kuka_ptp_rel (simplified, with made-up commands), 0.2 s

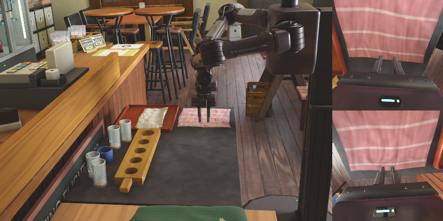R joints 96 39 -123 107 -60 -4 64, 424 -178 36, 0 0 -100, 100 2 0, 16. L joints 84 20 -107 97 -72 -8 77, 419 46 36, 0 0 -100, -100 -1 0, 28. Torso joints 749. Base. Camera 278 1778 744, 17 -92 -35, -99 -16 -5

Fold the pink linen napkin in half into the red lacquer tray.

R: PTP_REL {A1 -1.67, A2 -0.36, A3 -0.47, A4 -1.18, A5 1.30, A6 -1.05, A7 -0.54}
R: GRIP(35.1)
L: PTP_REL {A1 -1.27, A2 -0.42, A3 -0.73, A4 -1.46, A5 1.22, A6 -0.87, A7 -1.04}
L: GRIP(38.0)
